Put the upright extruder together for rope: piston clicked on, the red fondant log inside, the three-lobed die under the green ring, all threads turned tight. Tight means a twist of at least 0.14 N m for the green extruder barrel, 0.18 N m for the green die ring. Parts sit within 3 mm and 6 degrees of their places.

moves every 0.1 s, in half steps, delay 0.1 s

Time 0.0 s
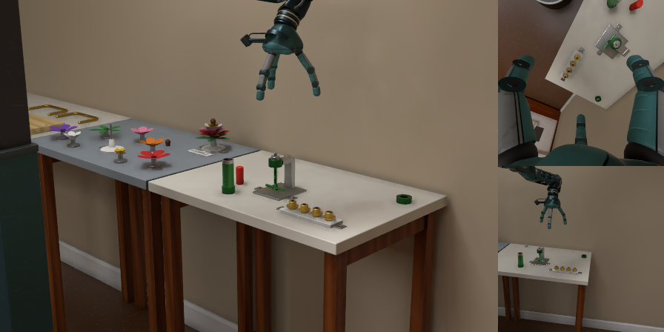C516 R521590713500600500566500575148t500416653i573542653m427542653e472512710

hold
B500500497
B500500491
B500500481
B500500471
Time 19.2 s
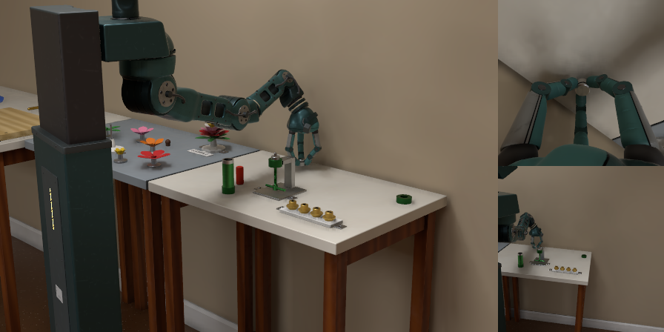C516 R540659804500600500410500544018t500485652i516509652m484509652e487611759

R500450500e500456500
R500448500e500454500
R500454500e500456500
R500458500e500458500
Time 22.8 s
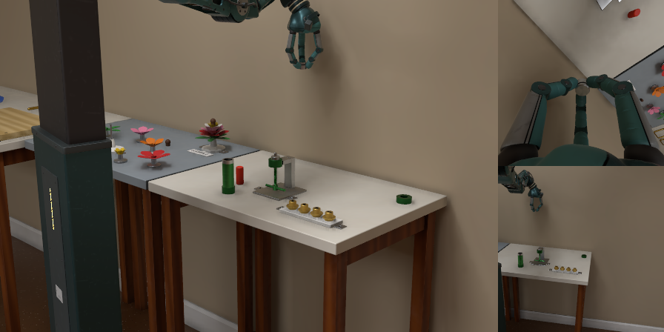C516 R540586804500600500410500544018t500485652i516509652m484509652e487539759

R500490500i486493493m514494493e500484500
Ri486493493m514494493
Ri486493493m514494493
Ri486493493m514494493
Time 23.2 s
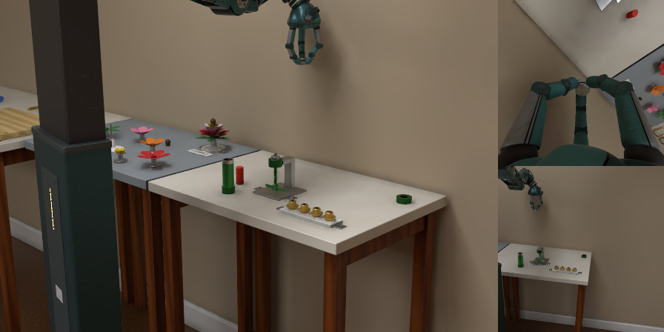C516 R540584804500600500410500544018t500485652i516509652m484509652e487537759

Ri486493493m514494493
Ri486493493m514494493
R498502486t500520488i473486482m527487482
R493508463500498500500t500534475i459477462m541478462
R489522438500492500500t500540466i453474447m547474447
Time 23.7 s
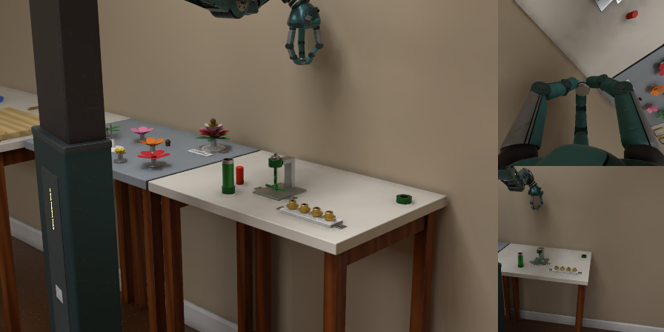C516 R539585801500600500410500544016t500486651i516509651m485509651e486543756

R483536419500488500500i453474447m547474447
R477546408500484500500t500538468i453474447m547474447
R475550408500480500500t500537470i453474447m547474447
R472554411500476500500i453474447m547474447
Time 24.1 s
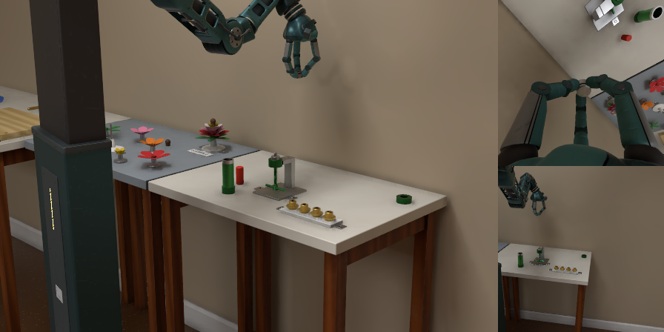C516 R535594783500600500406500533015t500488650i516509651m485509651e481566742

R472556415498474500500i453474447m547474447
R467558417498472500500i453474447m547475447
R467560421500474500500i453474447m547475447
R465564422500474502500i453474447m547475447
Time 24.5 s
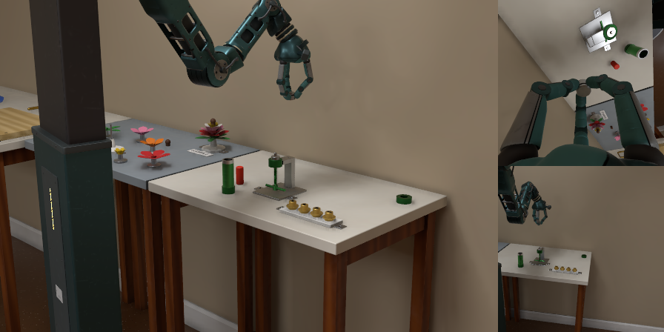C516 R528607765500600500401500514015t500488650i516509651m485509651e471582725

R463566422500476502500i453474447m547475447
R462566428500478500500i453474447m547475447
R463568434500482500500i453474446m547475446
R469562447500486500500i453474446m547475446
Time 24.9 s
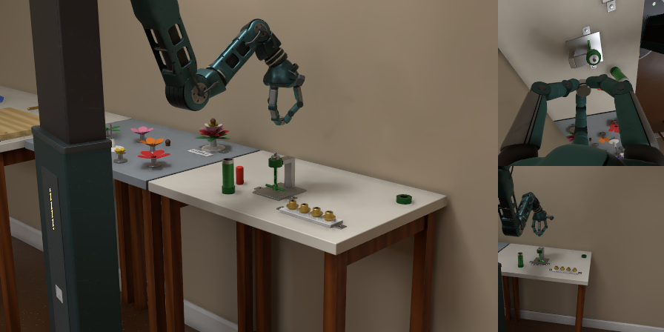C516 R520621750500600500400500497015t500488650i516509651m485509651e459591708

R477552464500492500500i453474447m547475447
R488536482500496500500t500537471i453474447m547475447
R497520495i453475447m547475447
Ri453475447m547475447
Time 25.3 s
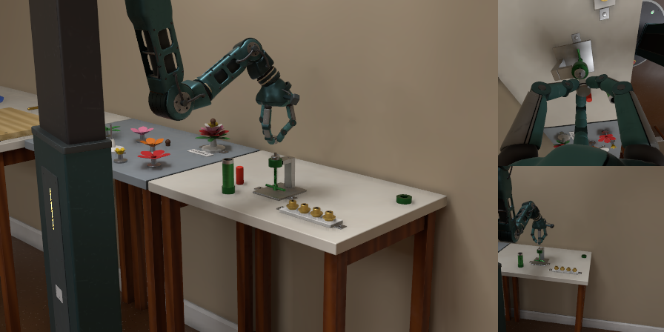C516 R517629745500600500400500493015t500488650i516509651m485509651e453594702

Ri453475446m548475446
Ri453475446m548475446
Ri453475446m548475446
Rt500536471i453475446m548475446
R504506501497500504500i452475446m548475445
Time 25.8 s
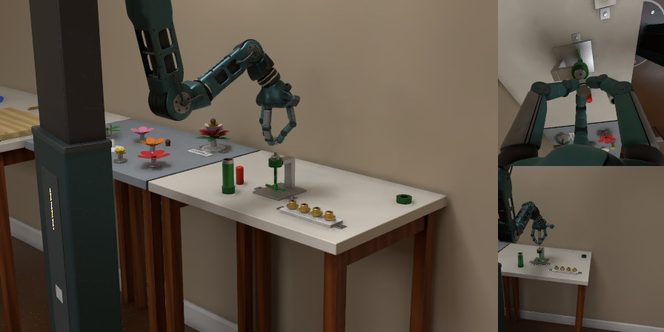C516 R517629745500600500400500493015t500488650i516509651m485509651e453594702

R510516501492500513500i452475446m548475445
R512526502492500515500i452475446m548475445
R508528501495500509500t500536472i452475446m548475446
R502528500i452475446m548475446
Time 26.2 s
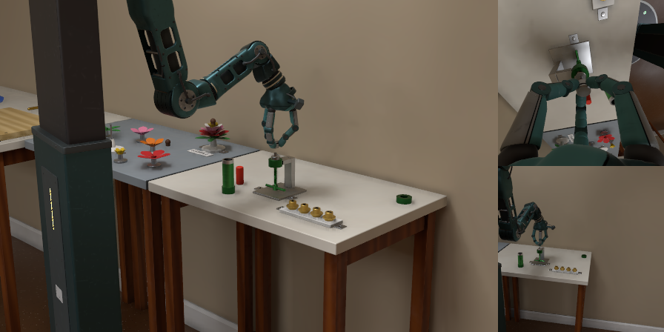C516 R518633745492600496401492493015t500488650i516509651m485509651e457592705

R500522500i452475446m548475445
R498518500i452475446m548475445
R498516500i452475445m548475445
R498518500i452475445m548476445
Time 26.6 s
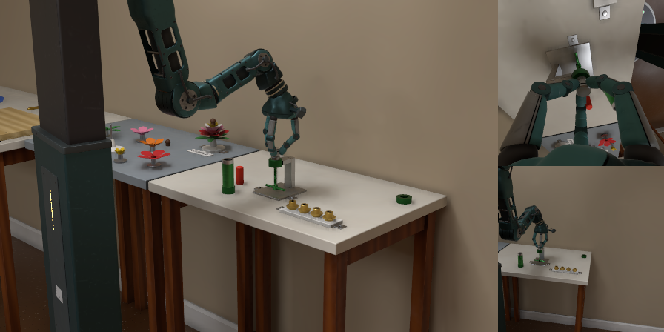C516 R518637745492600495401491493015t500488650i516509651m485509651e456593705

R498524500i452475446m548476446
R498530500t500535473i452475447m548476446
R498534500t500537469i454474450m546473449
R496534499
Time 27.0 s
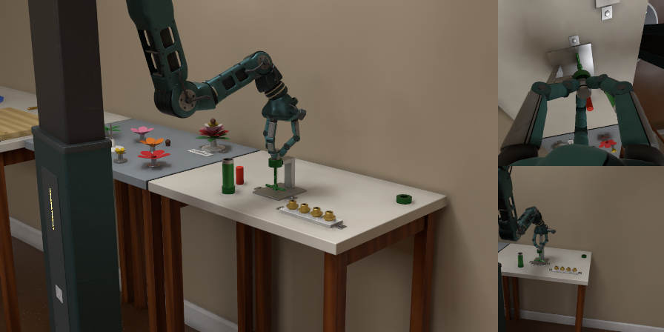C516 R519639745493600496401493493014t500490649i515509650m484509650e456593705

hold
Rt500529475i453473449m547473448
Rt500525478i454473448
hold
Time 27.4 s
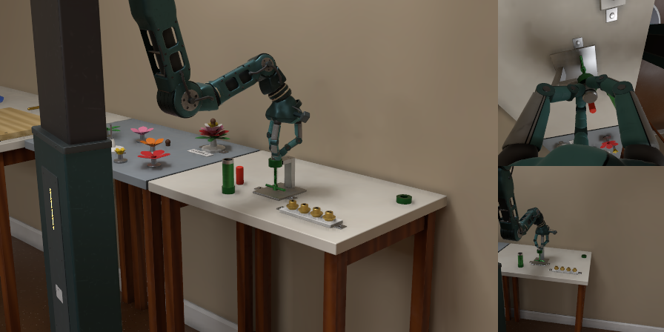C516 R521640745492600497401492493009t500499644i516509651m484509651e457592705

R478520499496500501500
R478512499
R478504499
R478498499
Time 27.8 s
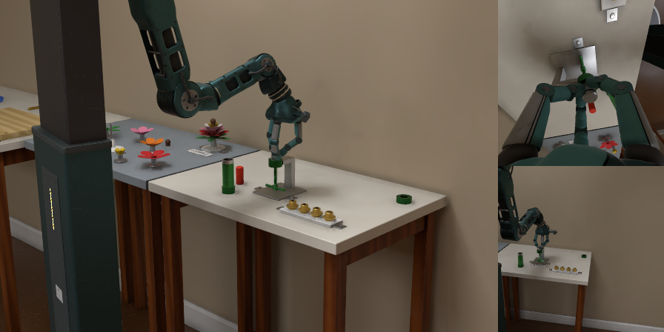C516 R521640745492600497401492493009t500499644i516509651m484509651e457593705

R478494499
hold
hold
R476496499t500519485i461477464m540477464
Rt500507495i484491491m516491491
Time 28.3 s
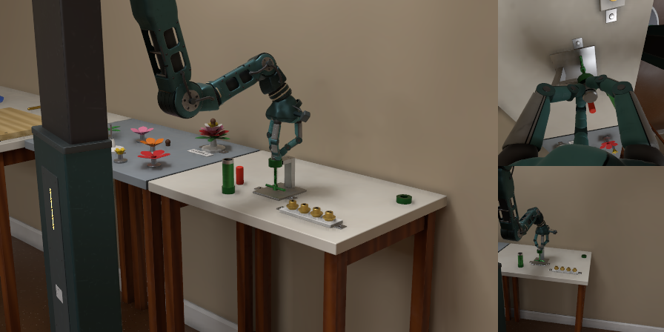C516 R521640745492600496401492493008t500499644i515509651m484509651e457593705

R476498499t500499500i501500500m499500500
Ri501501500
Rt500500499i502501500m499501500
Rt500501498i501500499m499501500
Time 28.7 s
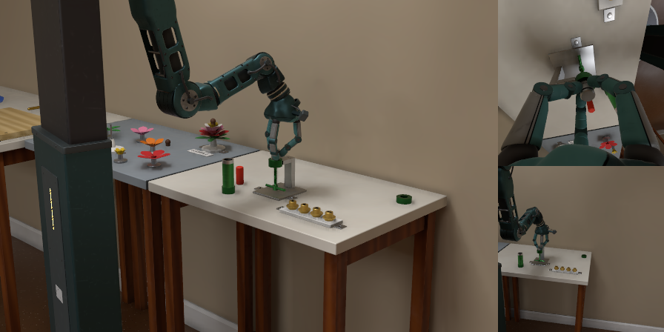C516 R519639745493600496401492493018t500492647i518511652m481511652e456593705

Rt500497499i504502500m496502500
Rt500487502i508504500m492505500
Rt500483504m494504500
Rt500483504i503502500m497502500
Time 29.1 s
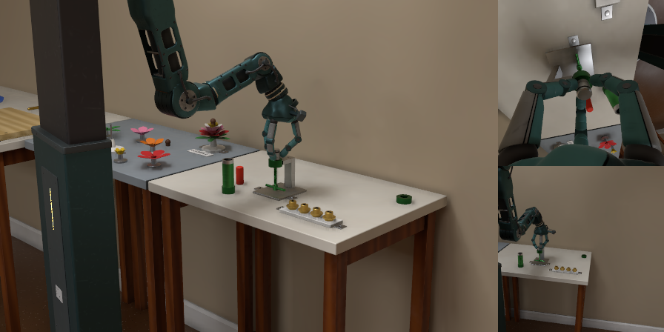C516 R518639745492600495401491493036t500479649i524514652m475514652e456593704

R500496500t500492502m501500500
R502476498t500499501
R500456500
R487456506500496500500t500501501
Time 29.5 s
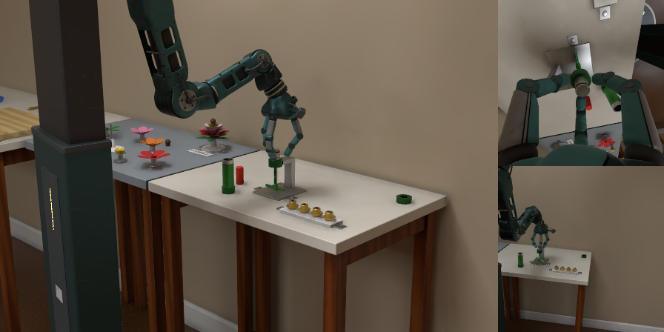C516 R518635745492600495401492493040t500472652i525514652m476514652e456593705

R468466510502492498500t500499500i501500500m499501500
R443480514502486498500t500498500
R423490517505480497500t500497500i502501500m497501500
R409502515505476495500
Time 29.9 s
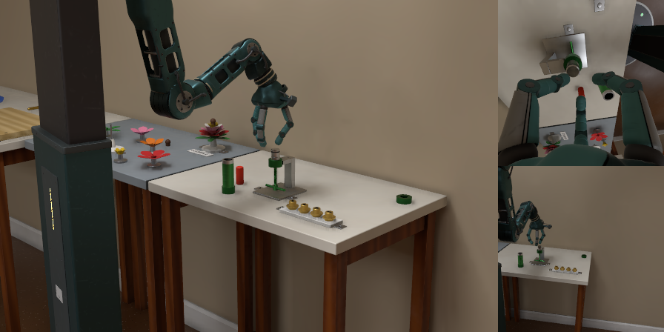C516 R507630748494600497402494483043t500470652i526515652m474515652e451594702

R406512509505476495500
R411522504505476495500
R421530499505478497500
R444536498502484498500
